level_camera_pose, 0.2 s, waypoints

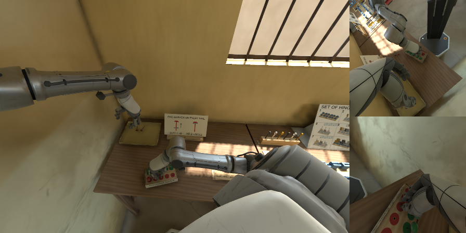R -88 721 301, 0 100 0, -96 0 -29, 2, tips 17 39 134, 26 57 136, 6 58 135, -11 46 60. L -239 448 442, -52 85 10, -83 -53 17, 55, tips 13 -15 134, 25 -86 136, 7 -86 135, -11 -44 71. Base. Head -34 43. Camera 1602, 0 68 73, 100 0 0
R478680325500600500404500471002t500500500i500500500m500500500r500500500 L440612360448585510417447517055t500500500i500500500m500500500r500500500 B500500500 E500500

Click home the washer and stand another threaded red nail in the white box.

R480679326500600500404500471000t502515495i498492497m500495498
